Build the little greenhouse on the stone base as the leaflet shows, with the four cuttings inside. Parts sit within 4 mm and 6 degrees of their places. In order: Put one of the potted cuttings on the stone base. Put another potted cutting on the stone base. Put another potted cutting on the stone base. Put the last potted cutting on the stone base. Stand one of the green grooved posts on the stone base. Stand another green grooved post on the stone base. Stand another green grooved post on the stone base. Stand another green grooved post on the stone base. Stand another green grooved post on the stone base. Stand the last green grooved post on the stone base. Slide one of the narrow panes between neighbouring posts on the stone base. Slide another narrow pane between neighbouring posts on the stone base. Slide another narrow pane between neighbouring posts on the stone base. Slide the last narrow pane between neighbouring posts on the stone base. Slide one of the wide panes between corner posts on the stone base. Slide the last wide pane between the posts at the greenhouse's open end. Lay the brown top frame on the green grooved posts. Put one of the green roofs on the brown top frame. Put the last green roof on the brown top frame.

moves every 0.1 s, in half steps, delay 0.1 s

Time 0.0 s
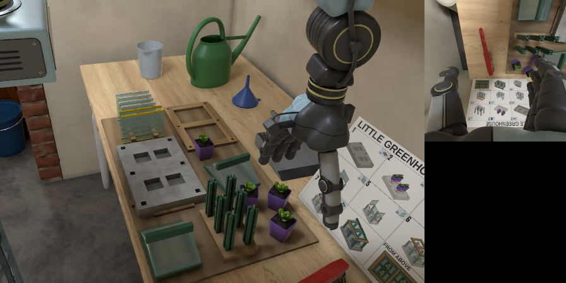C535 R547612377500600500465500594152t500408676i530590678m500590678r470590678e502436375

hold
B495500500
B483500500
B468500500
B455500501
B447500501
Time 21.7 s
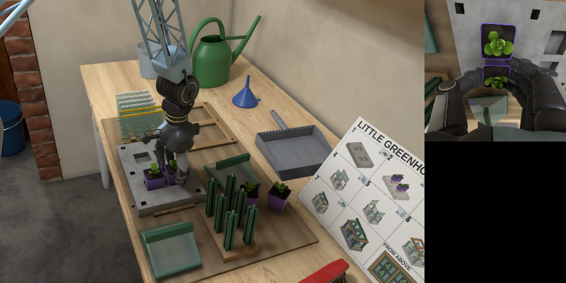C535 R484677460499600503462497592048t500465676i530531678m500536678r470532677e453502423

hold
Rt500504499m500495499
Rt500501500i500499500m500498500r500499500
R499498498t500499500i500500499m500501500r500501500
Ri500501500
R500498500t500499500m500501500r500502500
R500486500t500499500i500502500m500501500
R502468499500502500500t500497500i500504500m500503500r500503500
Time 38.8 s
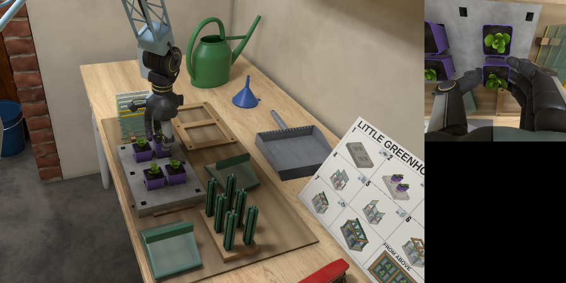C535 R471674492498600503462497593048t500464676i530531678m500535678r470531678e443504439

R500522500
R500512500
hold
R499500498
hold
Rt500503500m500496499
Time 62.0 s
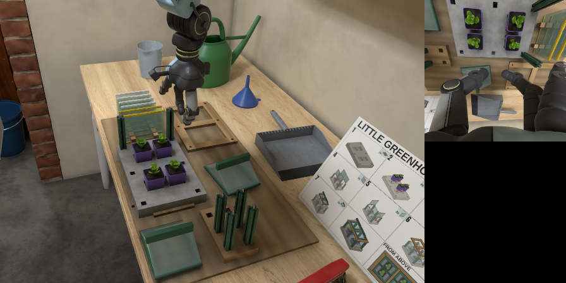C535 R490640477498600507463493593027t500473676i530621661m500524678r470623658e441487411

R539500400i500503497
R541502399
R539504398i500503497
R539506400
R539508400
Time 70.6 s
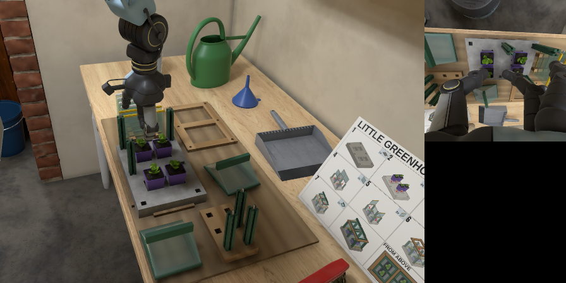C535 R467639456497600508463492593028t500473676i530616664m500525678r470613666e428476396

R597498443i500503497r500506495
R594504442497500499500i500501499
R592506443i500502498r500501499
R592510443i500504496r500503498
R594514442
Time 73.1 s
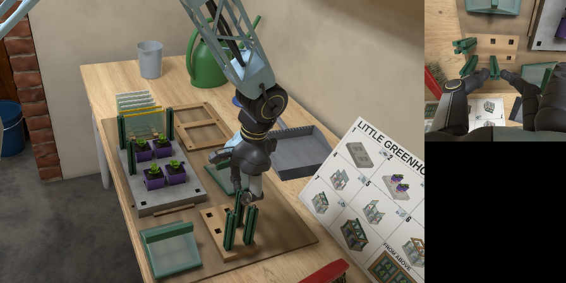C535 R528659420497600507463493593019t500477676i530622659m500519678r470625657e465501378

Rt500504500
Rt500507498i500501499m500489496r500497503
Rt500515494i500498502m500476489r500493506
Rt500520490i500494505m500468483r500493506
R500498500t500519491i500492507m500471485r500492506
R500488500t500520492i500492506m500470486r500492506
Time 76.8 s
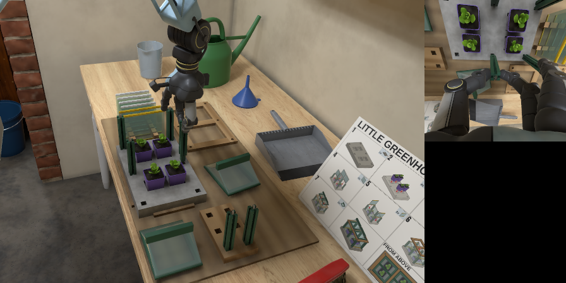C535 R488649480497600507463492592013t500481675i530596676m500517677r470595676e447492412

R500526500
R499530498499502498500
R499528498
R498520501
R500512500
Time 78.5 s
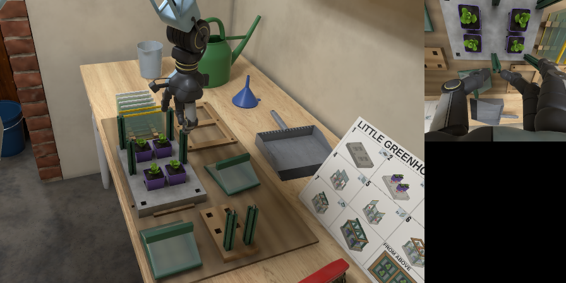C535 R489647479498600507463492593022t500476675i530596676m500521677r470595676e447492412

R534480414i500520488r500520489
R540484402t500499501i500520487m500502501r500520488
R540488395i500514490r500515489
R542492395i500510492r500511492
R542494396i500507494m500501500r500507494
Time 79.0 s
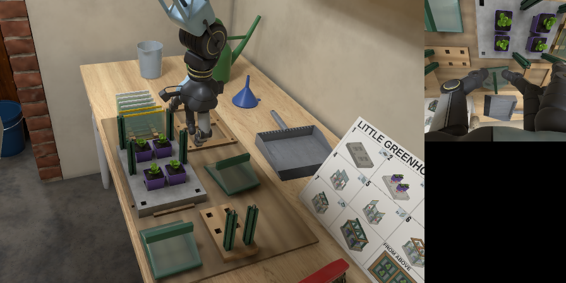C535 R499642455498600508463492593027t500474676i530619662m500524678r470618662e446487396

R541498397r500504496
R541500397498500501500r500502498
R541502397
R542504396
R540510395
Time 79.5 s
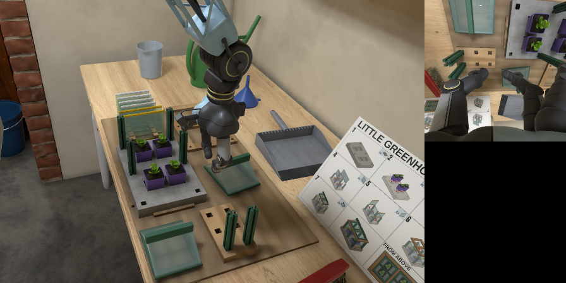C535 R510642427497600507463492593028t500473676i530624657m500525678r470624657e447486381

R541516397
R538522402
R531530419
R524540441
R513546470e528524497
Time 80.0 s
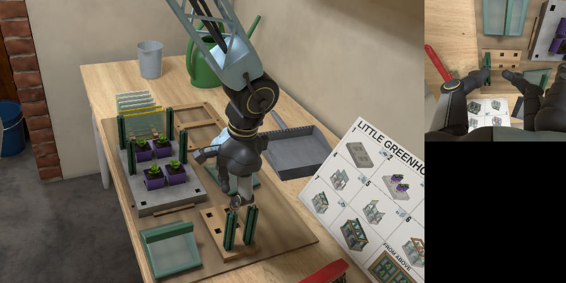C535 R519648403497600507463492593028t500473676i530624657m500525678r470624657e452490367

R503548490
R500542500
R499534498
R500518500
hold
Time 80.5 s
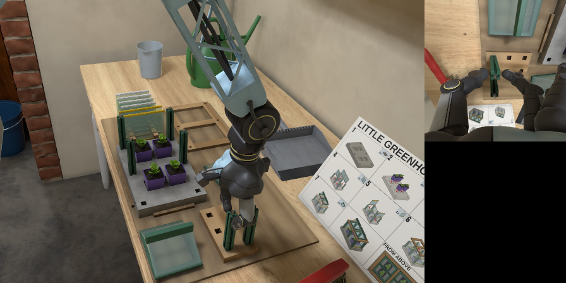C535 R521658400497600507463493593028t500473676i530624657m500525678r470624657e459496367

hold
R500500500
Rt500502500m500499500
Rt500505500m500495500
hold
Rt500505500m500495500
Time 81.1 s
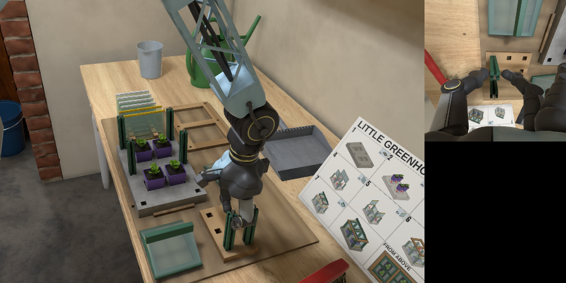C535 R521659400498600507463493593025t500475676i530624657m500523678r470624657e460496367

Rt500505500m500495500
Rt500501500m500499500
Rt500508497i500497503m500487495r500497503
Rt500516493i500493506m500474488r500495505
R500498500t500520491i500493506m500469485r500492506
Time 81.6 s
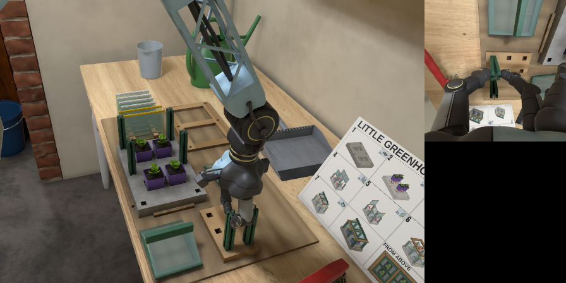C535 R521659400498600507463493593016t500479676i530624657m500519678r470624657e460496367

R500486500i500492506m500471486r500492506
R498470501t500520492i500492506m500471486r500492506
R496450501i500492506r500492505
R491436505i500492505r500492505
R472428516t500519492i500492505r500492505
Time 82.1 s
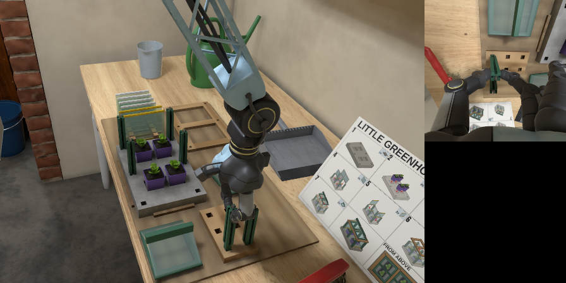C535 R520653400498600507463493593013t500481675i530612667m500517677r470612667e456493367

R445430532i500493504r500492505
R425440545i500493504m500472487r500492505
R414456551t500518492r500491504
R409470555i500495502r500493503
R406480558
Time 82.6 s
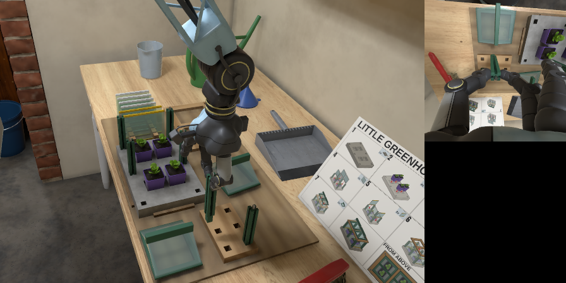C535 R505637409498600507463493593013t500481675i530601674m500517677r470599674e439480371

R404488559i500497501r500498501
R403494557i500497501
R405502556
R407510555
R413522554
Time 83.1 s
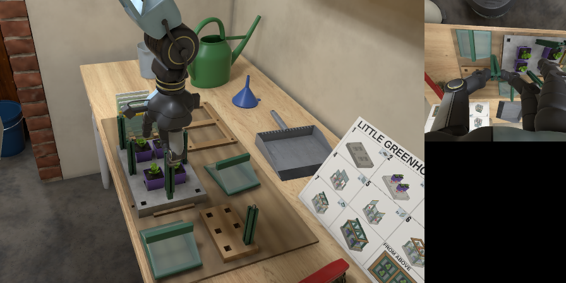C535 R480634424498600506463493593013t500481675i530596676m500517677r470595676e424472379

R425532545503498501500
R450534528
R477530512
R493518505501500502500
hold
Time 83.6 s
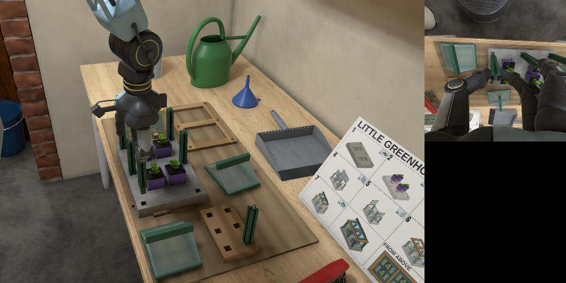C535 R464641434498600507463493593013t500481675i530595676m500517677r470594676e424473386

hold
R501500497
hold
hold
R500510500
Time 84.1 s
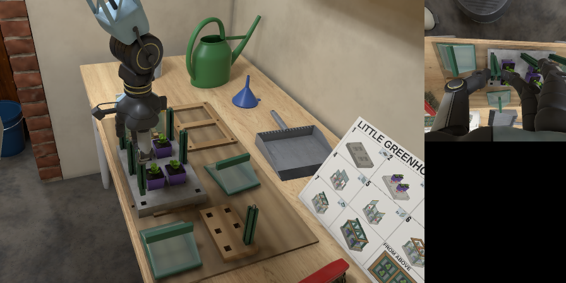C535 R464642434497600507463492592013t500481675i530595676m500517677r470594676e425473386

R500522500
R502532499
R502532499
R500528500
R500524500
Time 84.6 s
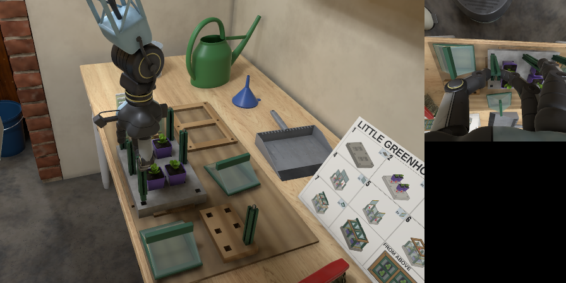C535 R464648434497600507463492592013t500481675i530595676m500517677r470594676e431476388

R498526501
R497530499
R500528500
R500522500
hold
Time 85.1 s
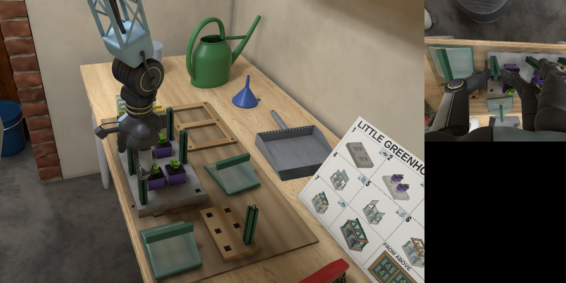C535 R464655434497600507463492592013t500481675i530595676m500517677r470594676e437480393

hold
hold
R499500498
R500500500500502500500
hold
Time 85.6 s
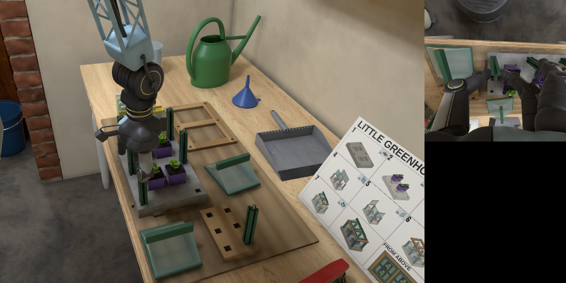C535 R464657434497600507463492592013t500481675i530595676m500517677r470594676e438481394

Rt500509497m500485495
R500498500t500499500m500499500
Rm500500499
Rm500500499
R499492498t500500499m500500499
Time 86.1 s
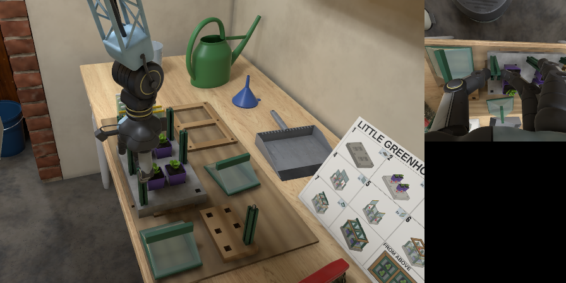C535 R464657434497600507463492593017t500479676i530595676m500519678r470594676e438481394

R499478498t500499500m500501500
R502462499t500495500i500502499m500504500r500502499
R504450499t500494500i500514492m500505500r500515492
R522450490i500517491r500520489
R550460479t500498500i500521487r500520488
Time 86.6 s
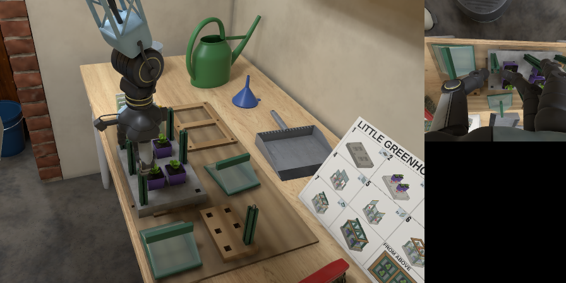C535 R464648433498600507463492593026t500474676i530603672m500524678r470603672e432477389

R578472469i500516489r500515489
R595482463i500511491r500510492
R600488459i500506495r500506495
R603492456r500504497
R605496455
